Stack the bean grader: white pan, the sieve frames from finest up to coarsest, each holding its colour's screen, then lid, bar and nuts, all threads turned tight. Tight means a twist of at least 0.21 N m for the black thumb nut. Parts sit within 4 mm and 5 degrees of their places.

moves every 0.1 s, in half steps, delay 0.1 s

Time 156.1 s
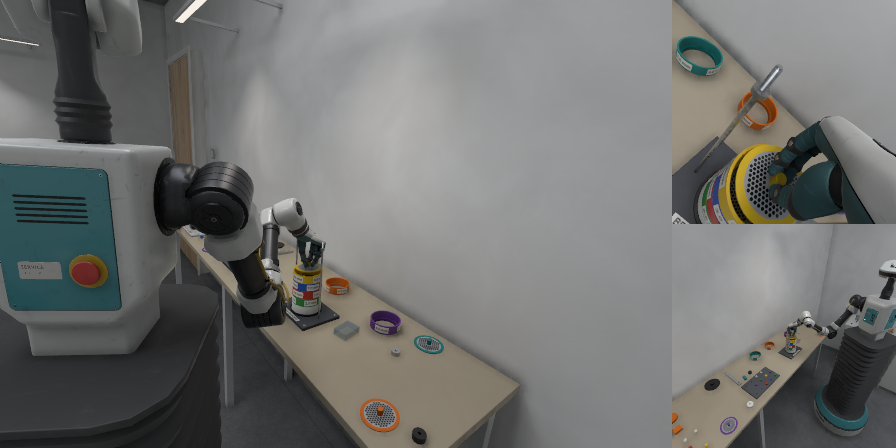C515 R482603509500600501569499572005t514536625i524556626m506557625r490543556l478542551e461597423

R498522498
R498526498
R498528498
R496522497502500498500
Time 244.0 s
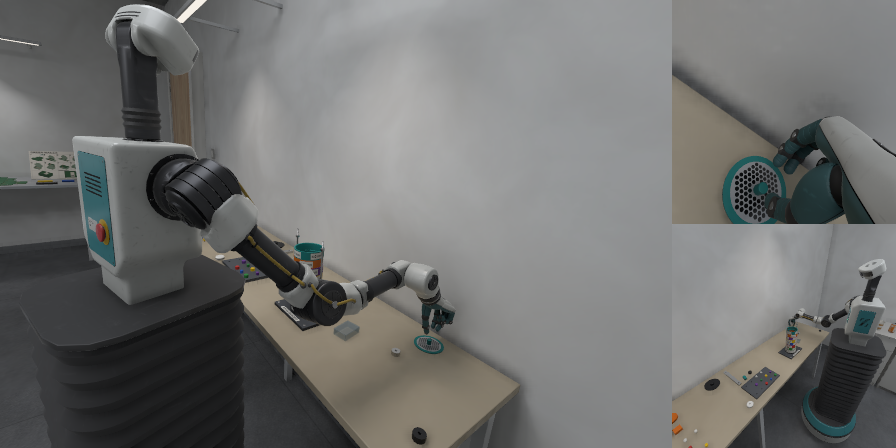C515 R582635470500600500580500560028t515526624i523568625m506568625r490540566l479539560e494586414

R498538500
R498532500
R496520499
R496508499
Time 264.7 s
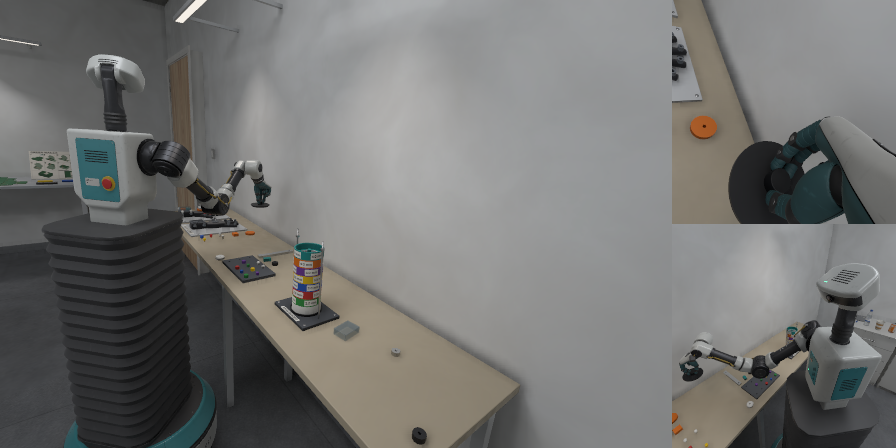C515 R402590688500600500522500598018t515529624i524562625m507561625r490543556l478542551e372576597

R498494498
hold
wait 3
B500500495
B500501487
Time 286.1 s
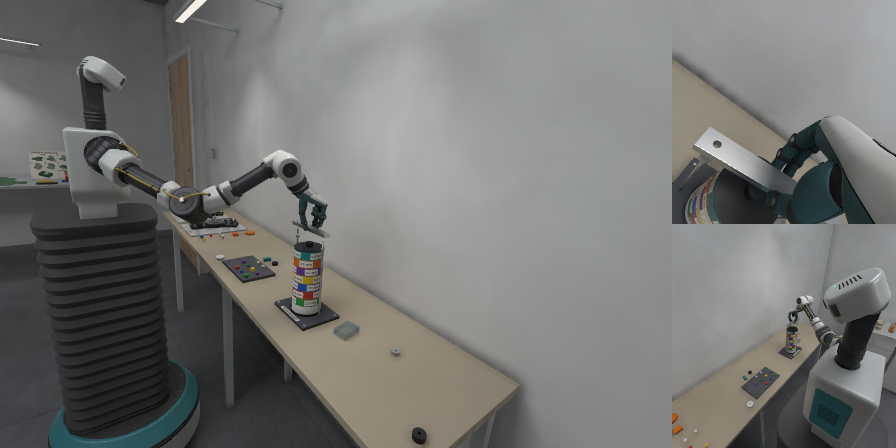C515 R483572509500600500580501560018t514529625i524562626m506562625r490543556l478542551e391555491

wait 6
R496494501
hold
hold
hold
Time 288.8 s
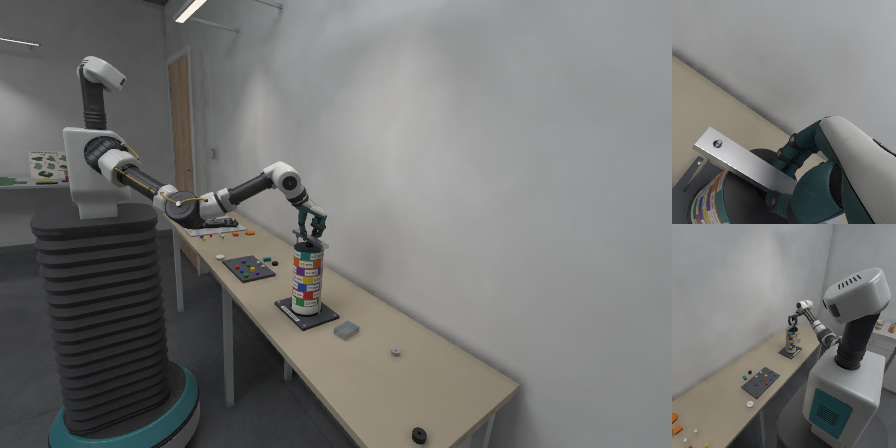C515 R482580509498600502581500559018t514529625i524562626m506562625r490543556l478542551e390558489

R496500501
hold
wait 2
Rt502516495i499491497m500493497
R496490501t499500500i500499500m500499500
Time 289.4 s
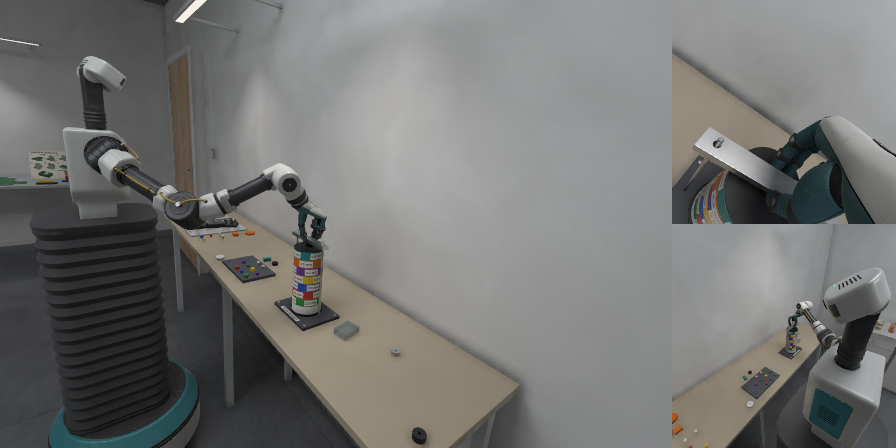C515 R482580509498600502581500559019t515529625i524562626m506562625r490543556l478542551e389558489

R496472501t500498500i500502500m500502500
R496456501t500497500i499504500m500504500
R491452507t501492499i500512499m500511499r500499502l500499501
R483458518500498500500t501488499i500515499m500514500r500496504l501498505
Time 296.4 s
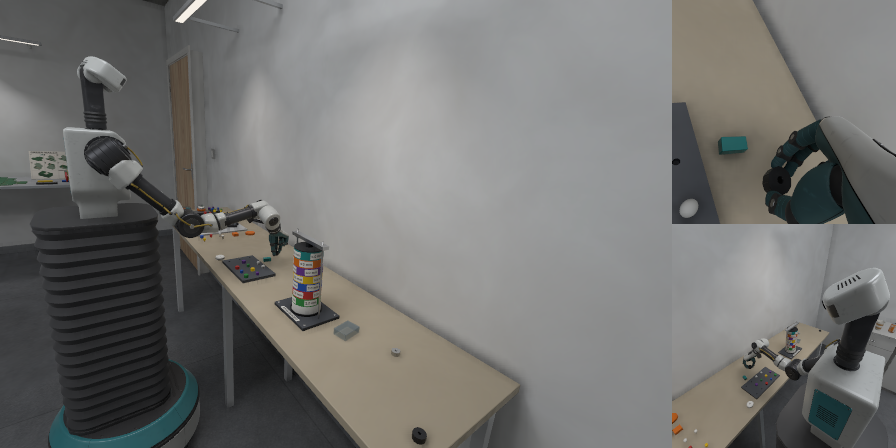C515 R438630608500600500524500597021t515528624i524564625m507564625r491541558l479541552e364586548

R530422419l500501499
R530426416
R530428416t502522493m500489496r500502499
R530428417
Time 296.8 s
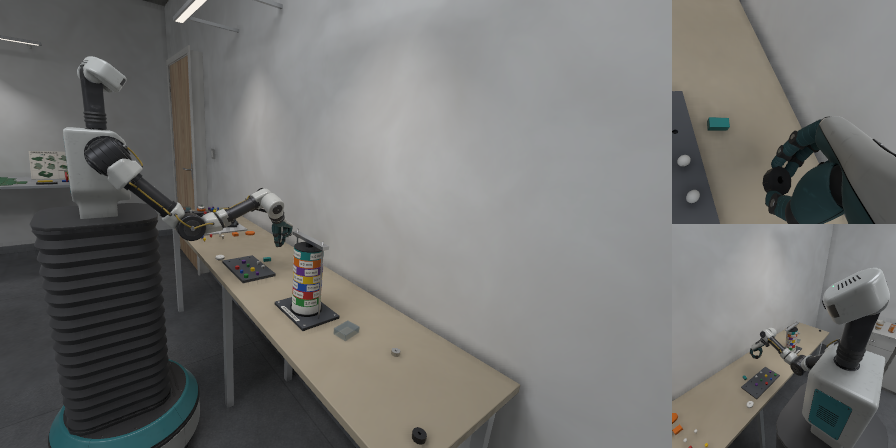C515 R445613589500600500524500597021t515528624i524564625m506564625r490542557l478542551e373585533

R532428418
R530426417
R530424417
R530426417
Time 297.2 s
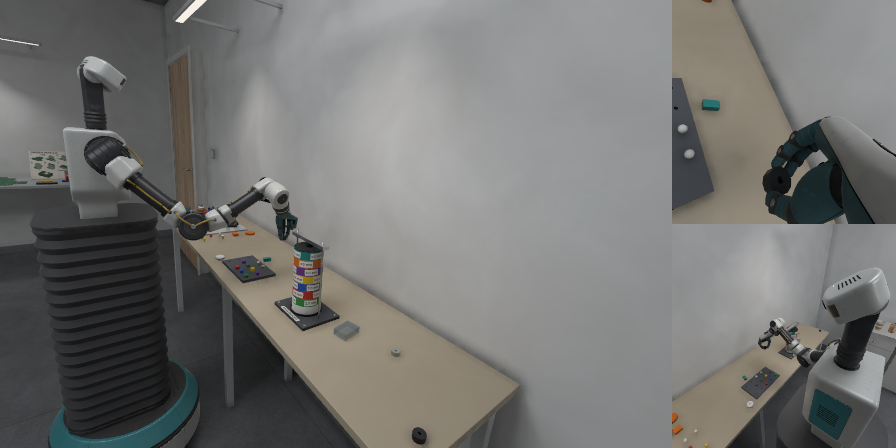C515 R452598572500600500524500597021t515528624i524564625m506564625r490543556l478542551e381579520

R530426416
R532428416
R532430416
R533432414
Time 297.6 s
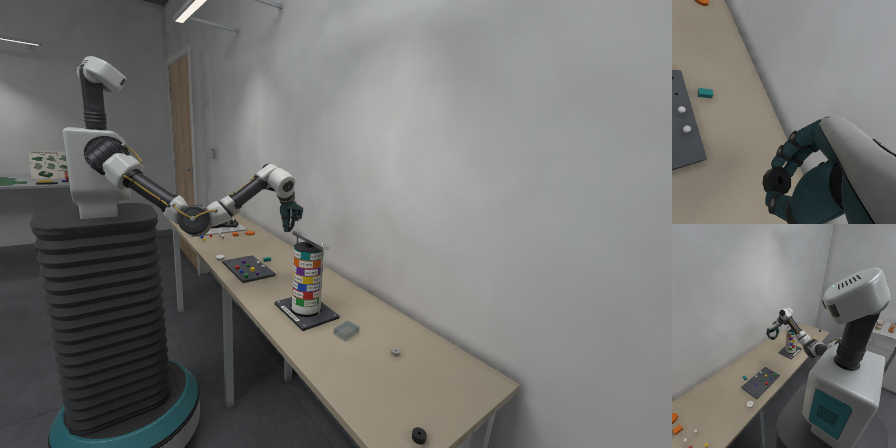C515 R458586557500600500524500597021t515528624i524564625m506564625r490543556l478542551e387571510

R533436410
R533444410
R533450412
R527464423
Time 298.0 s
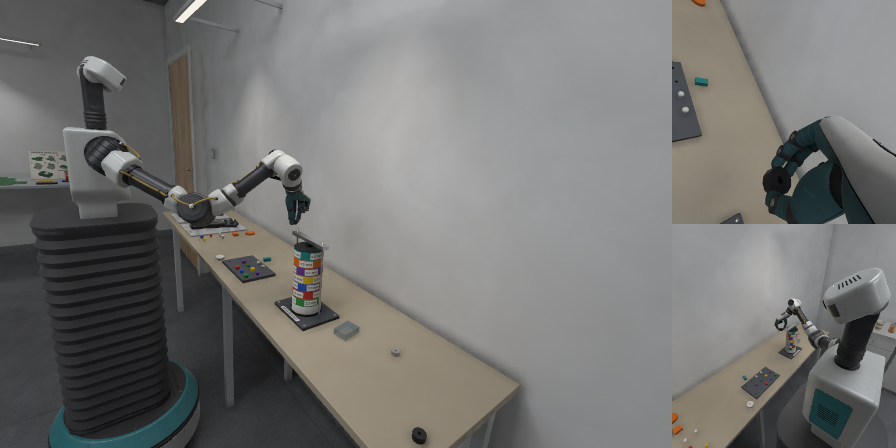C515 R466573538500600500524500597021t515528624i524564625m506564625r490543556l478542551e393559502

R518482444
R509502465
R502518484
R498520498
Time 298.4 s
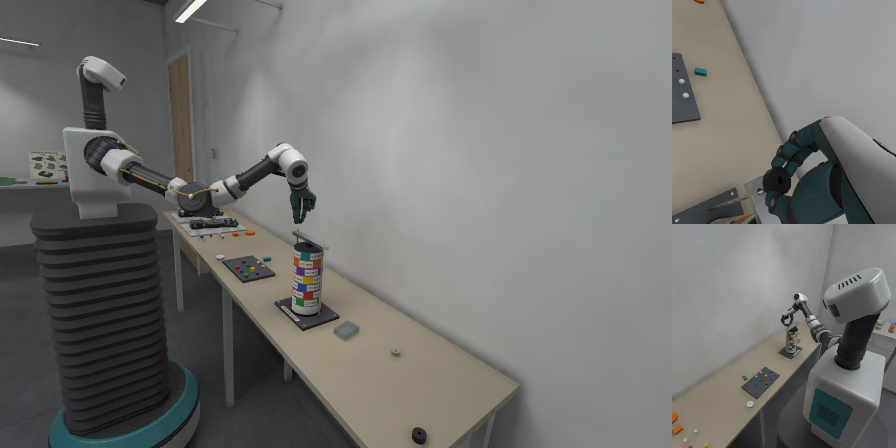C515 R471570525500600500524500597021t515528624i524564625m506564625r490543556l478542551e395552499

hold
hold
hold
hold
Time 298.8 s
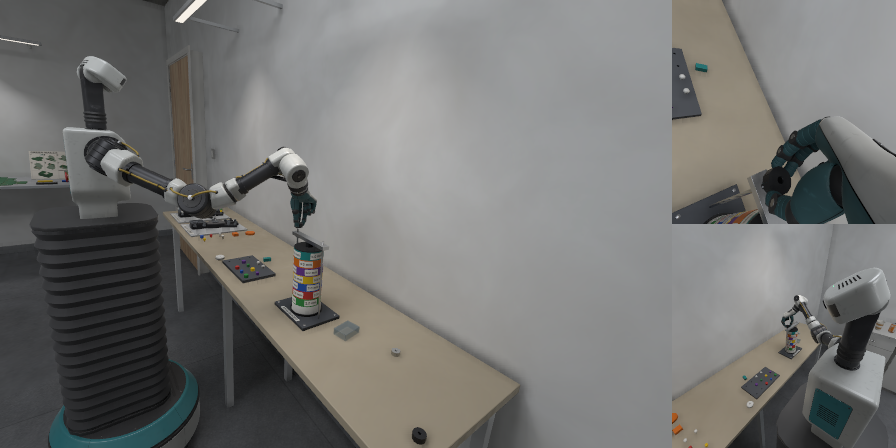C515 R471573525500600500524500597021t515528624i524564625m506564625r490543556l478542551e394553498

hold
hold
R494496499
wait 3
R494498501
R494500501
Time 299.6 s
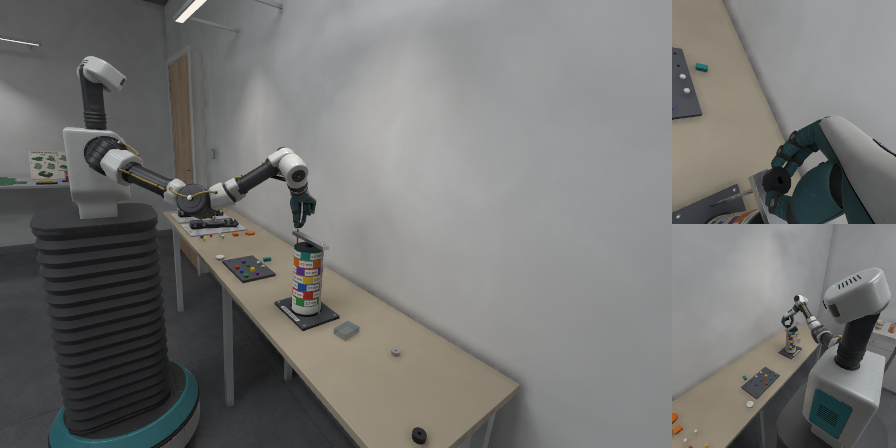C515 R471573525500600500524500597021t515528624i524564625m506564625r490543556l478542551e394553498

R494504499
R494506499
R496508499
R496508501
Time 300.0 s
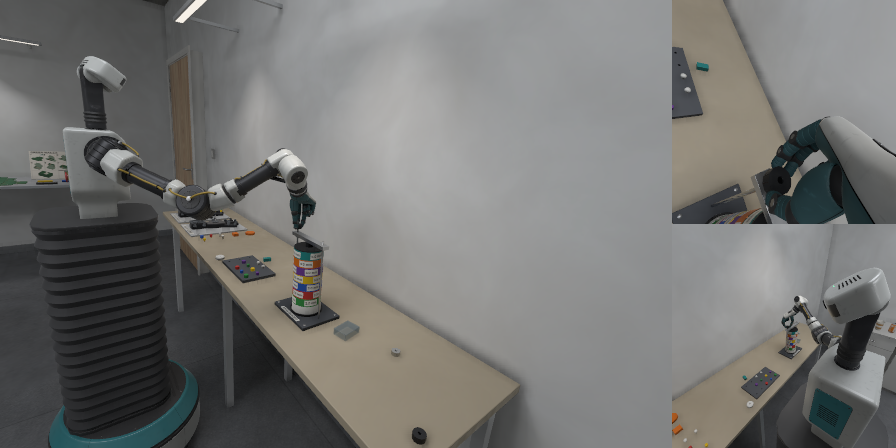C515 R470574525500600500524500597021t515528624i524564625m506564625r490543556l478542551e394554497

R496508501
R496506501
R496502499
hold
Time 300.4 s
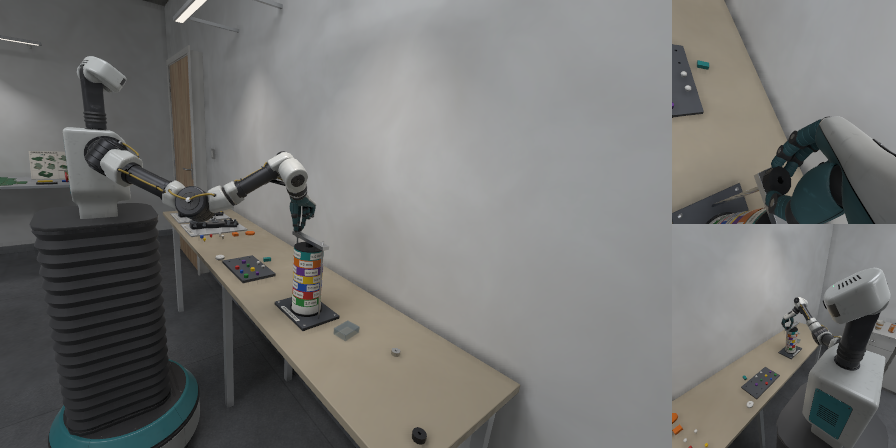C515 R471576525500600500524500597021t515528624i524564625m506564625r490543556l478542551e393555497

hold
R496498499500522500500
R496498499500548500500
R496498499500572500500
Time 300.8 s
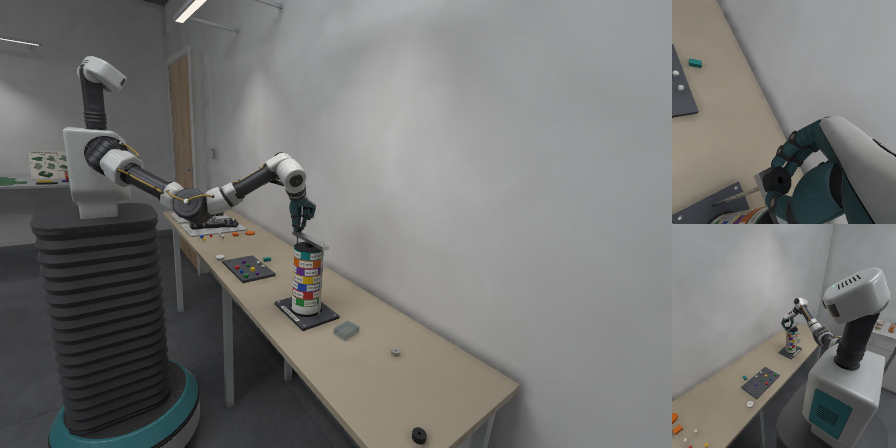C515 R471576525500600500539500592021t515528624i524564625m506564625r490543556l478542551e391558493

R496498499500590500500
R496498501500600500500
R496498501500604500500
R496498501500608500500
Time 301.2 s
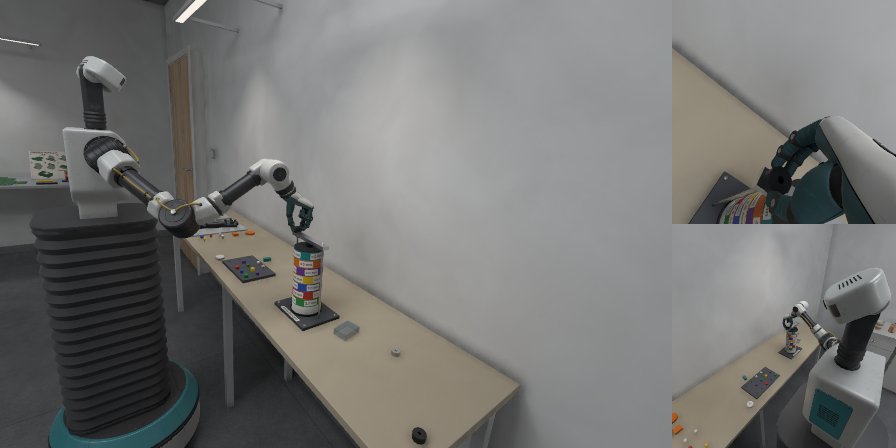C515 R471577525500600500583500556021t515528624i524564625m506564625r490543556l478542551e385564487

R496498501498612500500
R496498501498602500500
R496496501498586500500
R496496501498556500500
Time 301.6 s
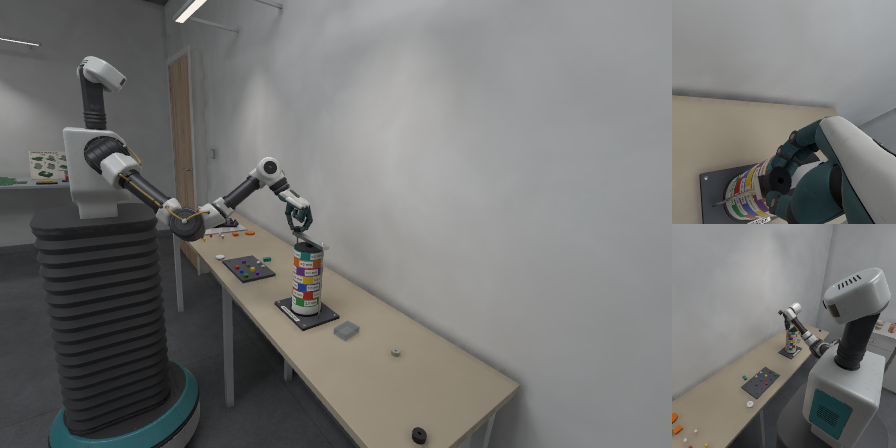C515 R471577525500600500599500486021t514528624i524564625m506564625r490543556l478542551e384574502

R496496501498526500500
hold
R496496501500502500500
hold
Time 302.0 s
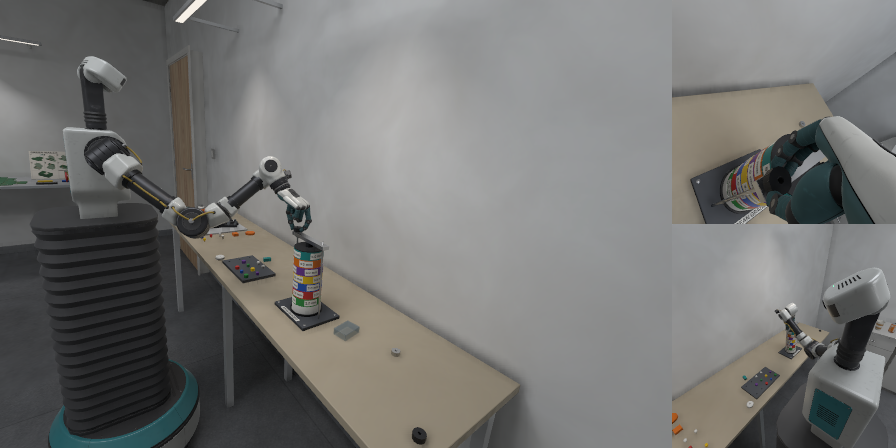C515 R471577525500600500595500469021t514528624i524564625m506565625r490543556l478542551e385574511

hold
R496496501500496500500t502514496i498493498m500492497
R496496501500492500500t501503499i500498499m500498499
R496498501500486500500t500498500i500502500m500501500
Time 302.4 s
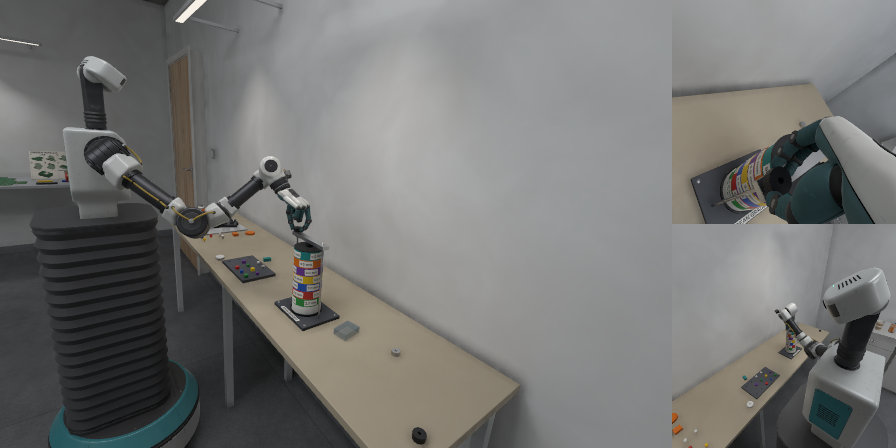C515 R471577525500600500595500470022t514528624i524564625m506565625r490543556l478542551e385574511

R496498501500480500500t500496500i500503500m500503500
R496496501500472500500t500494500i500506500m500507500r500499501l500500501
R500496500500468500500t500483500i500518500m500519499r500497503l500498504
R516496500502474500500t500485500i500516500m500516499r500498506l500499503
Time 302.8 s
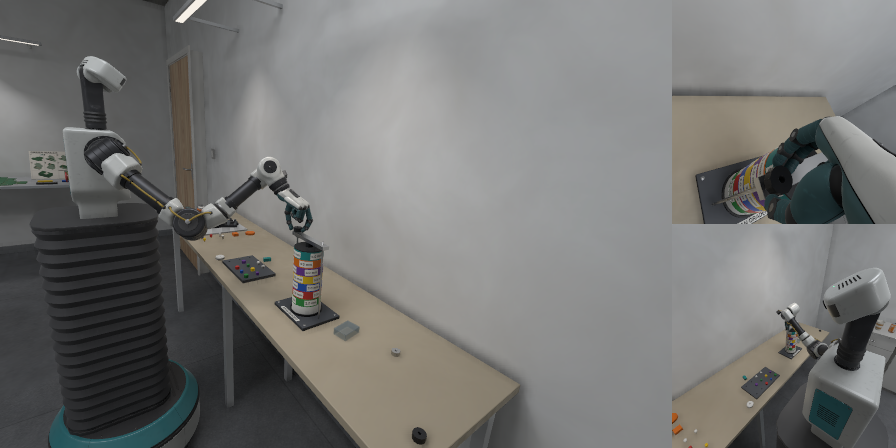C515 R471577525500600499599500489039t515520624i525573625m506574625r490542557l478541552e384574505

R532498503502484500500t500490500m500510500r500500505l501498505
R536498517500490500500i499503500m500502500r500500503l500500503
R532496531500490498500r500500502l500500503
R534496527500490498500r500500502l500500502
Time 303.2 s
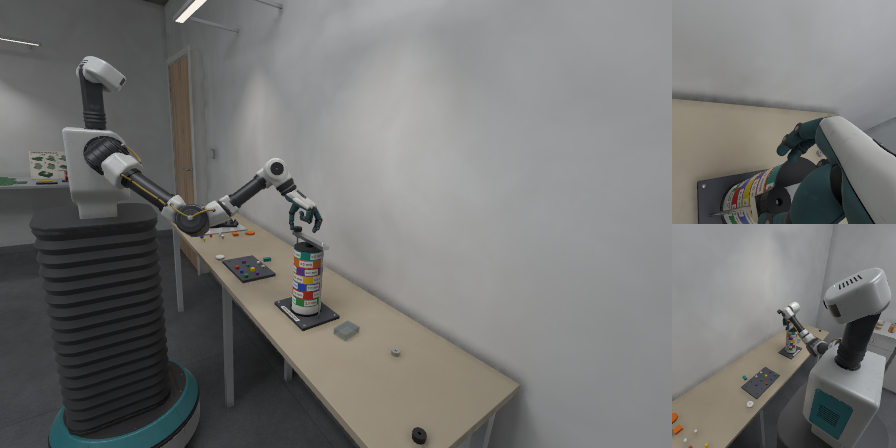C515 R477577528499600500600501499065t514504624i524584625m507584625r490541562l478540557e387570509

R539496510500490498500t501507501r500500502
R535496485498490498500t500509501r500500502
R523496467500490498500t498509500r500500502l501500501
R500496458500490500500
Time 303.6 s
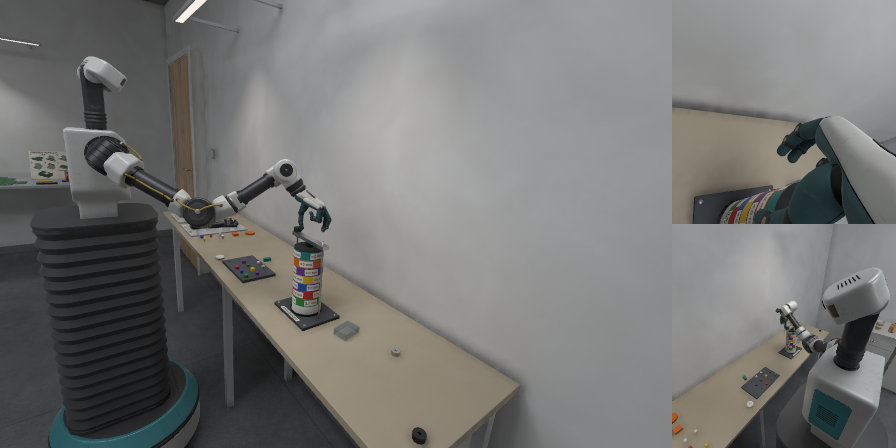C515 R485577527500600500600500506057t519512625i524584625m507584625r490541565l478540559e391565511

R479496461500490500500t495502500r500499501
R461494478498490498500t497499500l500499501
R452496499500490500500t497495500
R456496524500490500500t499493500
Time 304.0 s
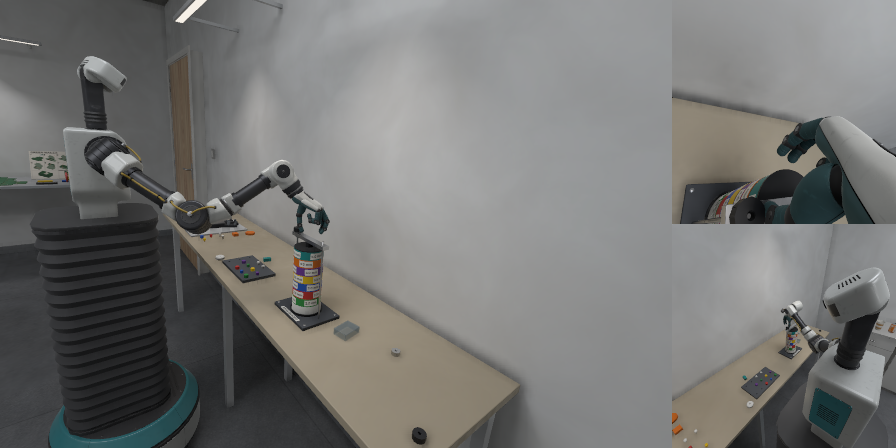C515 R480577521500600500599500512052t513517624i524584625m507584625r490540566l479539560e389567503

R470496540500490500500t502492500
R493496549500490500500t506493500
R513496548500490500500t509498501
R532496533502490500500t509503501
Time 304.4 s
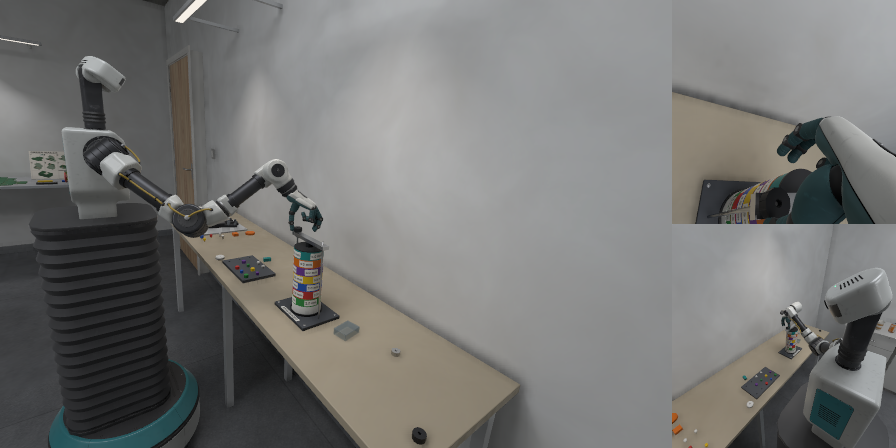C515 R477577529500600499598500521066t512503624i524584625m507584625r490540566l479539560e387570506

R541496512500490500500t506507501
R537498485500490500500t502507500
R523496467500490498500t499506500
R500494460500490498500t497503500
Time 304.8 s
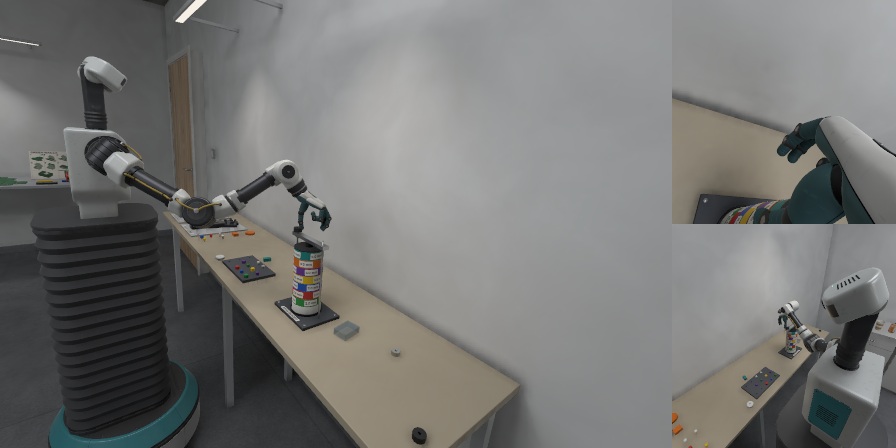C515 R484577530499600500596501527059t521510624i524584625m507584625r490540566l479539560e391565510

R477494462500490498500t494500500
R459496476500490500500t493496500
R450498497500490500500t495491500
R454498524500490500500t498489500
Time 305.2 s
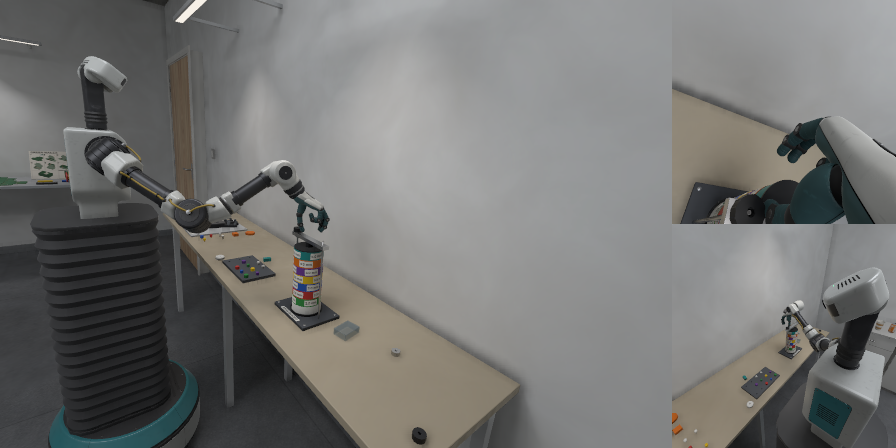C515 R479577523500600500594500534052t512517624i524584625m507584625r490540566l479539560e388566498

R468498542500490500500t502489500
R491496551500490500500t505493500
R511496548500490500500t508499501
R530496533500490500500t508504501
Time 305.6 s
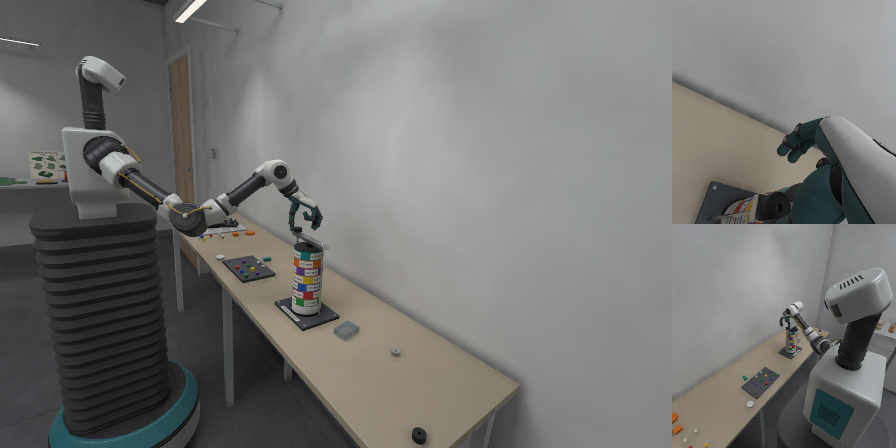C515 R476577531500600499591500541068t514501624i524584625m507584625r490540566l479539560e388568503

R539498512500490500500t504508501
R534498487500490500500t500510500
R523498469500490500500t497510500
R500496458500490500500t493507500
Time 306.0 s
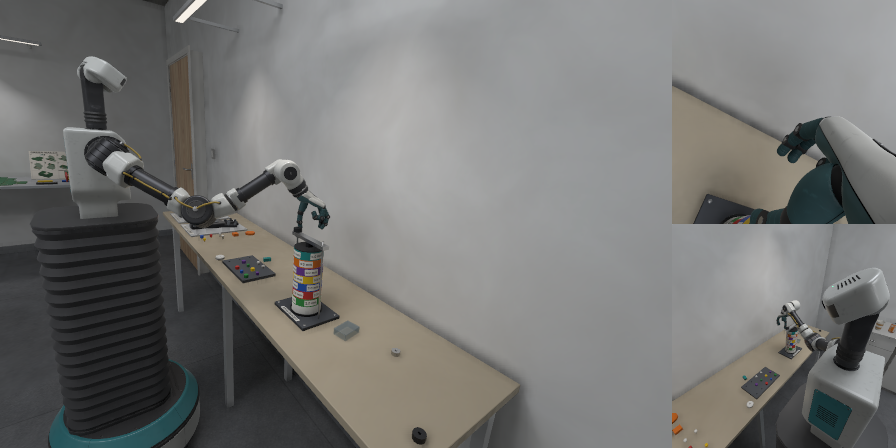C515 R483577532500600500589501547060t523509624i524584625m507584625r490540566l479539560e391564508

R478496458500488498500t492502500
R459496474500488498500t492497500
R450496497500490500500t495492500
R454496524500490500500t499490500
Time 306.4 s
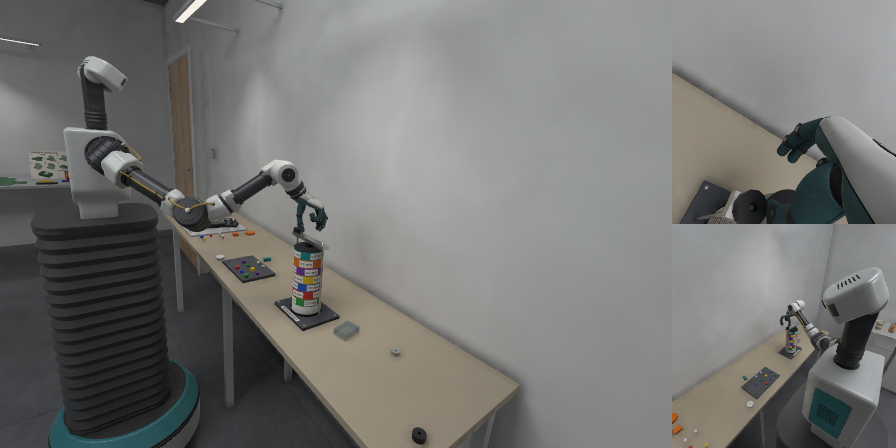C515 R479577525500600500585500553050t512519624i524584625m507584625r490540566l479539560e390564499

R466496541500490500500t503490500
R489496551502490502500t507494501
R509496550502490502500t510500501
R529498535500490500500t509506501
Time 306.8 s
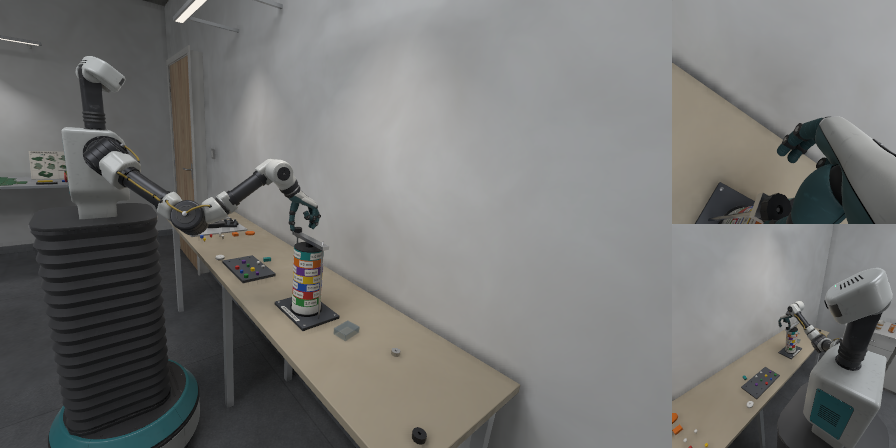C515 R475577533500600500580500560069t514500624i524584625m507584625r490540566l479539560e389566502

R540498514500490498500t504510501
R536498487500490500500t500511500
R525498469500490500500t495509500
R510496471t493505500
